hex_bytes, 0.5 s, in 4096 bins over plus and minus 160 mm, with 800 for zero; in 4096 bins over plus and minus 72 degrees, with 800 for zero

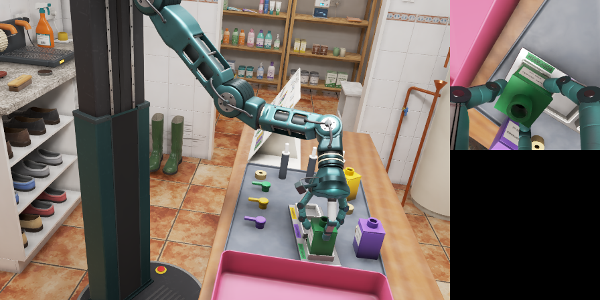R 287 601 836, 1 98 -17, 2 17 98, 57, tips 0 -35 151, 32 19 151, -32 19 151. Base. Camera 692, 3 44 90, 100 -7 0

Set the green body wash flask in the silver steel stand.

8047E5761800800800B188006748A49F191C91461191B914800800800
